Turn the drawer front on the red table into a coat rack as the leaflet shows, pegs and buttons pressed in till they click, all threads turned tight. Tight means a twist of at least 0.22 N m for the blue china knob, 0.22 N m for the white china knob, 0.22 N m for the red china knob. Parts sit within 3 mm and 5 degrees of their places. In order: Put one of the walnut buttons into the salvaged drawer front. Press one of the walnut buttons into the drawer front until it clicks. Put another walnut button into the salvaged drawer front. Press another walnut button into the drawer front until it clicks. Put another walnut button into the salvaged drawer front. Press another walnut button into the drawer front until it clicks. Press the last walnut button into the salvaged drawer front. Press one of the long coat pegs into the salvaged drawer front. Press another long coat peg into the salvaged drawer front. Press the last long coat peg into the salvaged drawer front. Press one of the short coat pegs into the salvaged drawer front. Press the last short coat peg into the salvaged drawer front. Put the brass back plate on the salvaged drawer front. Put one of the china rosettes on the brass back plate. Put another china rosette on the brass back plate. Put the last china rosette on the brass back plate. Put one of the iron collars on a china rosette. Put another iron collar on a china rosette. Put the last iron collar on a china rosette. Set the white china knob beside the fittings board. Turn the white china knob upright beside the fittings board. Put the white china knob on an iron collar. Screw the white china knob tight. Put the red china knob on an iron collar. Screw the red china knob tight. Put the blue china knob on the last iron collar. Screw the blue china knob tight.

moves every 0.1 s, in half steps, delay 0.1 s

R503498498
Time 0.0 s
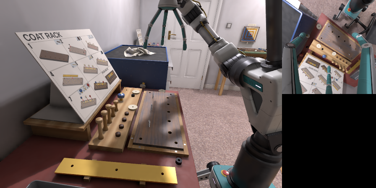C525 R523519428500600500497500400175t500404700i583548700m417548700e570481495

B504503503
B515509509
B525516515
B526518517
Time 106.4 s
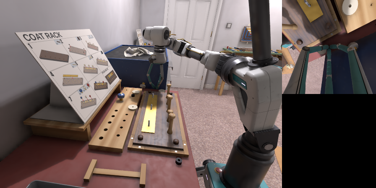C525 R521582456500600500456500590004t500492700i508505699m493505699e568534527

R501520497
R503514498
R514506496
R526500496
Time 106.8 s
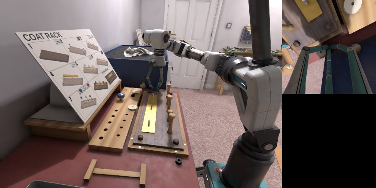C525 R522586456500600500456500590004t500492700i508504700m493505699e569535528

R536498494
R543498493
R545498494
R545498494
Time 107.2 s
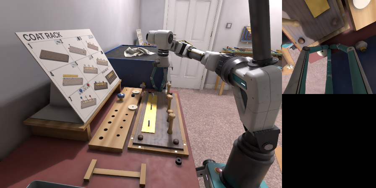C525 R528586455500600500456500590004t500492700i508504700m493505699e572535529

R544498495e528498511
R538498493
R525498494t500499500
hold
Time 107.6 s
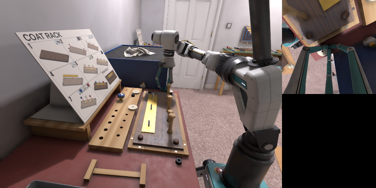C525 R535586455499600500456500590004t500492700i508504700m493505699e575535531

R503498498
hold
hold
R503480498
R508462498500496500500t500497500i502501500m497501500
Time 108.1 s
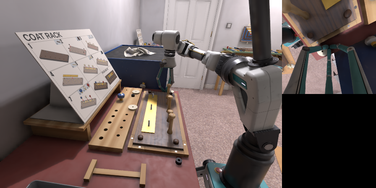C525 R535585455500600500456500590005t500492700i508504700m493505699e575535531

R523454496500474500500t500491500i507504500m493504500
R537458496500448500500t500487500i512507500m488507500
R540474497500430500500t500484500i514508500m486508500
R531486498500430500500t500484500i515509500m485508500
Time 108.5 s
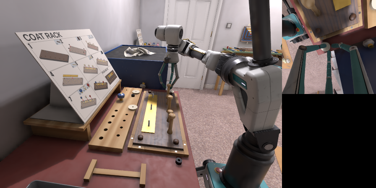C525 R540578455500600500435500576032t500477700i519511700m481511699e576533531

R519500496502450499500i510506500e509504504
R509504495e508502505
R502504496
hold
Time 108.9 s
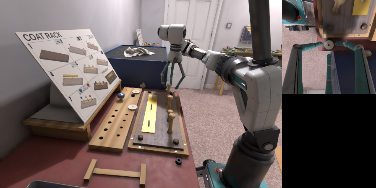C525 R543579454500600500420500560054t500467700i529517700m471516699e577533531

hold
hold
R503506498
R503516498498500501500
R502520499
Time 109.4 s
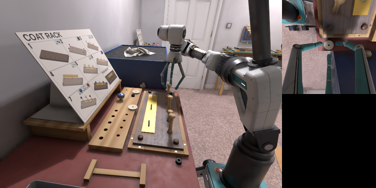C525 R543580454500600500420500560054t500467700i529517700m471516699e577534531

R502520499
R501520497
R502520496
R501516497
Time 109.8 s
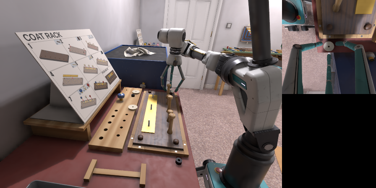C525 R542583455500600499420500560054t500467700i529517700m471516699e578535532

R502510499
hold
hold
R502500496
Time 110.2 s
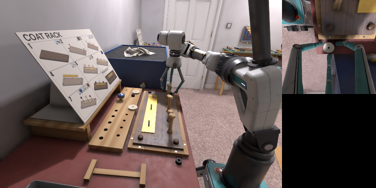C525 R542586455500600499420500560054t500467700i529517700m471516699e579536532

Rt500505500i496497500m504498500
hold
Rt500505500i496497500m504498500
Rt500505500i496498500m500501500
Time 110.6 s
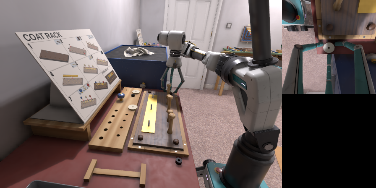C525 R543586454500600499420500560047t500471700i526515699m473516699e579536532

Rt500505500i495498500
Rt500505500
Rt500505500i496498500
Rt500505500i496497500
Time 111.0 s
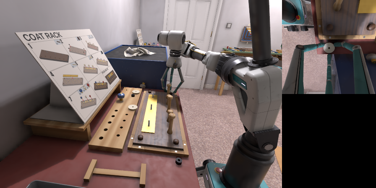C525 R543586454500600499420500560042t500476700i522513700m473516699e579536532

Rt500502500i498499500m501499500
Rt500505498i493495498m507495499
Rm507495498
Rt500506498i492495497m508495498
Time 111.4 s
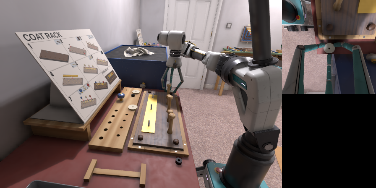C525 R543586455500600499420500560038t500478699i520513699m474515699e579536532

Ri494494498
Rm507496499
hold
hold
R500490496
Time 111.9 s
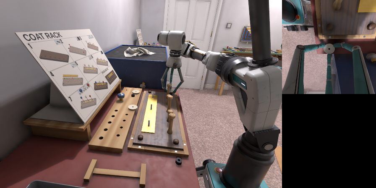C525 R543586455500600500420500560038t500478699i519513699m474515699e579536532

R500474496
R501442497i495493498m505498499
R500412496e488468491
R489388481e463450478
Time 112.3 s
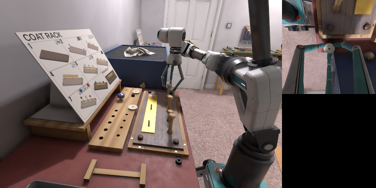C525 R542578455500600499420500560037t500478699i521512699m476515699e577533531

R473380463e449424465
R447400436e432410450
R427430413e420408434
R413466398e415422425
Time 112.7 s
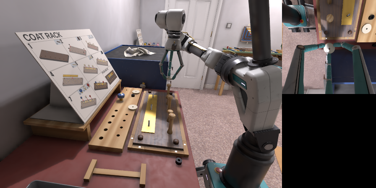C525 R534560445500600499420500560037t500478699i521512699m476515699e565518522

R407492392e409448419
R413520398e412480424
R422542409e422500433
R447554436
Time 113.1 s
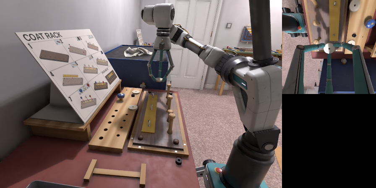C525 R519562427501600500420501560037t500478699i521512699m476515699e549511507

R472554465
R492542486
R500526496
hold
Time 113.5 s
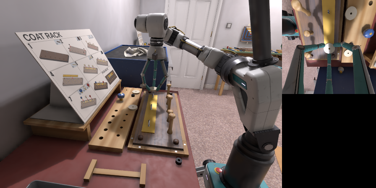C525 R515570423500600500420500560037t500478699i521512699m476515699e545514505

R503502498
hold
Rm503498499
hold
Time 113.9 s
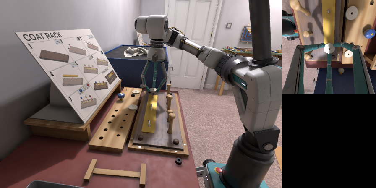C525 R515571423500600499420500560037t500478699i521512699m476515699e545514505

hold
R504500495
R505502492
R505504492
R503506493
R502508496
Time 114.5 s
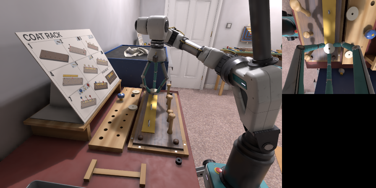C525 R515572422500600499420500560037t500478699i521512699m476515699e544514505

R501510497
R502510499
R502510499
hold
